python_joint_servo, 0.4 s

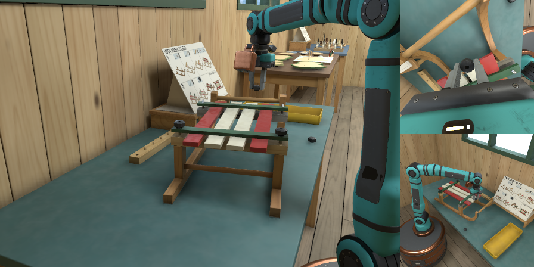R joints 52 1 98 1 81 -128, 435 -482 226, 0 1 -100, -97 26 0, 30. Camera 275 813 482, 27 -91 -33, -96 -28 0
arm.servo_j([0.916, 0.025, 1.704, 0.012, 1.416, -2.230])
arm.gripper.move(0.030)

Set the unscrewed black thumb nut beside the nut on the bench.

arm.servo_j([1.139, 0.034, 1.696, 0.002, 1.410, -1.612])
arm.gripper.move(0.000)
